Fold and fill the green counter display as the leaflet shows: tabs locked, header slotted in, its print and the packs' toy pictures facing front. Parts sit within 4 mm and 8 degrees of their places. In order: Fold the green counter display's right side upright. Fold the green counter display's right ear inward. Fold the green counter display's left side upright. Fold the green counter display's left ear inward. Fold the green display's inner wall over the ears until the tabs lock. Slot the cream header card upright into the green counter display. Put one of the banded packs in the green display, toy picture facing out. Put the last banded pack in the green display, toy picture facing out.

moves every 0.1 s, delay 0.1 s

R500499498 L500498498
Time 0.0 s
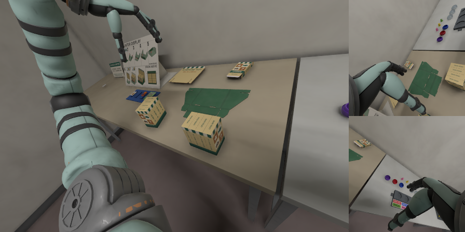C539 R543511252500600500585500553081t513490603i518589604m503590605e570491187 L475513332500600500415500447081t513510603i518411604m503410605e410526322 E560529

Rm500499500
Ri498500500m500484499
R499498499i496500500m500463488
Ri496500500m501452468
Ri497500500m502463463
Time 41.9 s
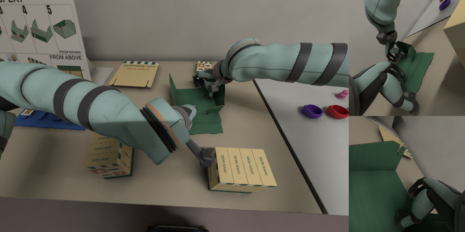C553 R525581337494600504453494588030t512510591i513568591m506537563e598525273 L509579297506599513461515409030t513490591i513431591m505463562e426531289 E503529

hold
Rt504496500
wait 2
L500504499
Rt504496501 L500508499
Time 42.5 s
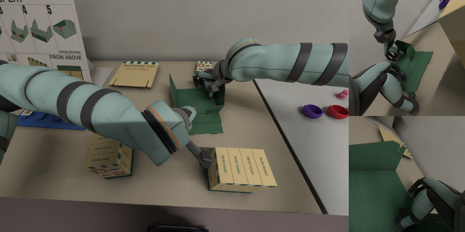C553 R525581337494600504453494588030t512510591i513568591m506537563e598525273 L509579297506599513461514409030t513490591i513431591m505463562e426532289 E503529

L499506502
L499502506
L499502509500499500500t500501500
L499502508
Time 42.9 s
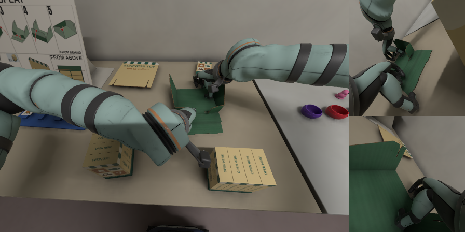C553 R525581338494600504453494588029t512511591i513568591m506537563e598526273 L509581298505599513461514409029t513489591i513431591m505463562e425534289 E503529

L500501506
Rt504495500 L500501504
Rt503495500 L500498503
Rt503494500 L500494503t498497500
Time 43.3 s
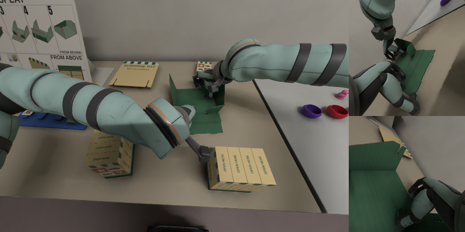C553 R525581338494600504453494588029t512511591i513568591m506537563e598526274 L509581300505599513462514409032t514492591i513431591m505463562e425534290 E503529

L500490504t498497499
L500487504t498496499
L500485506
Rt504495500 L500485507t497496498
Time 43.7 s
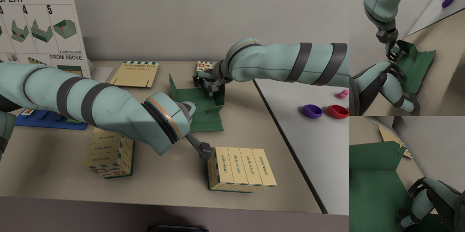C553 R525581338494600504453494588030t512510591i513568591m506537563e598526273 L509577300505599513462514409032t514492592i513431591m505463562e425531289 E503529

L500489509t497496498
L500493509
L500496509
L499497510
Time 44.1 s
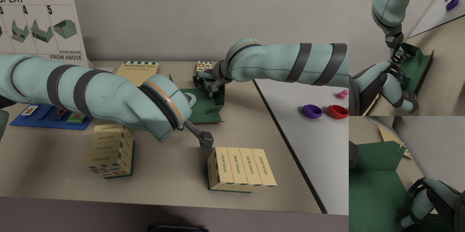C553 R525581338494600504453494588030t512510591i513568591m506537563e598526273 L509573303505599513462514409029t512489590i513431591m505463562e424529288 E503529

L499498510t500499499
Rt504495500 L500499507
L500501496t500501500
L501504486500501500500
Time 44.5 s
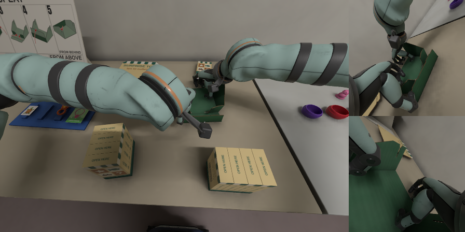C553 R525581338494600504453494588030t512510591i513568591m506537563e598526273 L509572306505599513462514409028t512487590i513431591m505463562e423530288 E503529

L505509487500506500500t500502500
Rt504495500 L509512492500510500500
L510513495500512500500t501502500
L510512498500512500500
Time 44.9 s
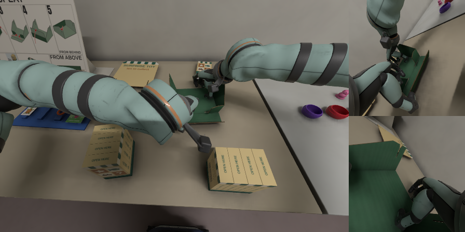C553 R525581338494600504453494588030t512510591i513568591m506537563e598525273 L511576302506599513455514412029t512489590i513431591m505463562e424532289 E503529

L510510505499508500500t501501500
L508507512
L504503514500500499500e502504500
L501500513
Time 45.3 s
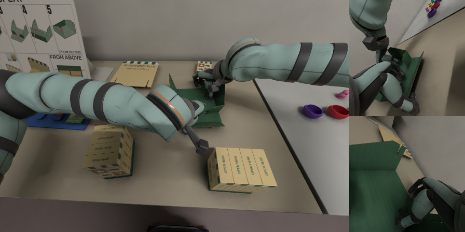C553 R525581338494600504453494588030t512510591i513568591m506537563e598525273 L515580303507599511444513418031t513491591i513431591m505463562e425538289 E503529

Rt505495500 L500496510503500498500
L500494507504500497500
L500491507503500498500
L500489508t499499500
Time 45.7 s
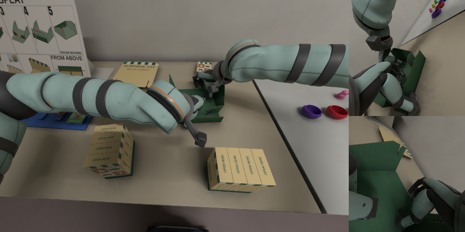C553 R525581338494600504453494588030t512510591i513568591m506537563e598526273 L516579308510598515445518418031t514491591i513431591m505463562e424538289 E503529

L499489511
L499490513t498497499
L499490513501499499500t497496499
L500490511502499499500t496496499
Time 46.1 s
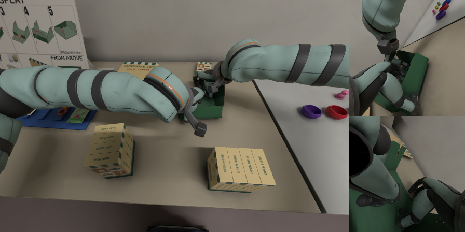C553 R525581338494600504453494588029t512511591i513568591m506537563e598526274 L516574311510598516445519419032t516492591i513431591m505463562e423536289 E503529

L500488508t495496499
L499485503t495496499
Rt505495499 L497483492
L494483480
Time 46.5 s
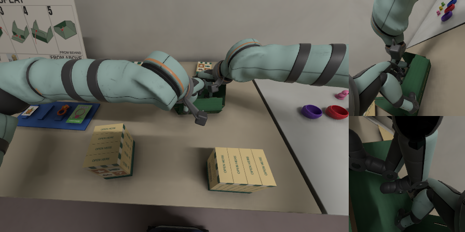C553 R525581338494600504453494588030t513510591i513568591m506537563e598526273 L515569314511598517446520418029t512489591i513431591m505463562e423534288 E503529

L490482469502497499500
L486479460503493498500t500501500
L485478456503491498500t502502500
L486480460503491498500
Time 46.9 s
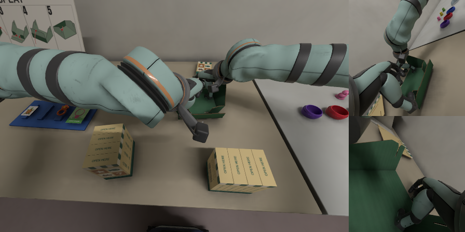C553 R525581338494600504453494588030t513510591i513568591m506537563e598526273 L511561301512597521450524417028t510488590i513431591m505463562e421525286 E503529

L491487475502494499500
L496494490t501501500
hold
hold
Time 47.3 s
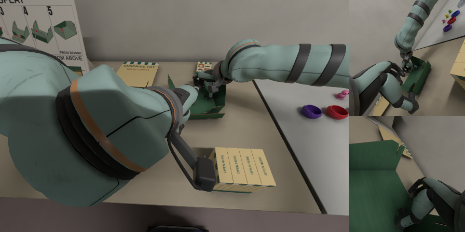C553 R525581338494600504453494588030t513510591i513568591m506537563e598526273 L507555290512596525458528413030t512490591i513431591m505463562e421515283 E503529

hold
Lt500500501i500499502
Lt501503506i500495507m500500509
Lt502510511i502487512m499492526
Lt500517512i503484511m498468540
Rt504496499 Lt500517507i504489506m499450533
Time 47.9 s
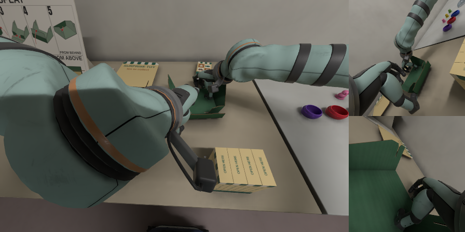C553 R525581338494600504453494588030t513510591i513568591m506537563e598526273 L507555290512596525458527413037t514493596i513425599m505463573e421514283 E503529

Lt499510502i504496502m500461518
Lt499505499i503497499m500477502
Lm500489499
hold
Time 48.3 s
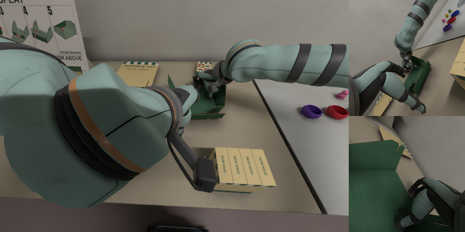C553 R525581338494600504453494588030t513510590i513568591m506537563e598526273 L507555290512596525458527413081t513510604i517413605m504418606e421514283 E503529

L499501500t500494501i500504500m500506500
L499503500t500488501i500510500m500512500
L500504500t500488501i500509500m500512500
Rt504495500 L500505500t500488500i500506499m500512500
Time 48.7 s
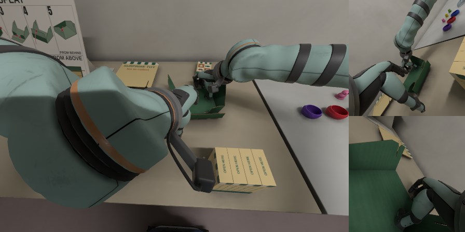C553 R525581338494600504453494588030t513510590i513568591m506537563e598526273 L507556290512596525458527413074t513505604i518419607m503419605e421515283 E503529

L499505500t500488500i500507499m500512500
L499505500t500488500i500510500m500512500
L500505500t500488500i500510500m500507500
L500505500t500496500i500510500m500505500
